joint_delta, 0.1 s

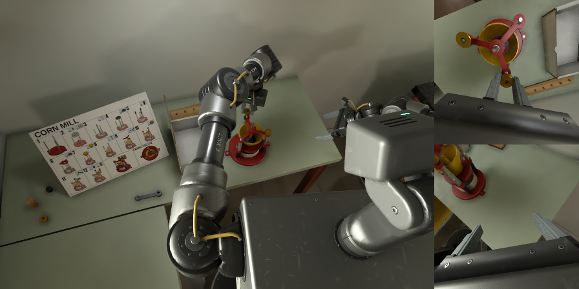R joints 71 50 -101 89 -30 4 -115, 586 -261 135, 31 54 -79, 87 -50 0, 108. L joints 91 -8 -122 44 -68 23 128, 637 52 199, 0 1 -100, 32 95 1, 25. Torso joints 873. Base. Camera -38 243 1128, 49 -6 -87, -7 -100 2

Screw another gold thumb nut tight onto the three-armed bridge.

L498500498496501501497491 B500500500
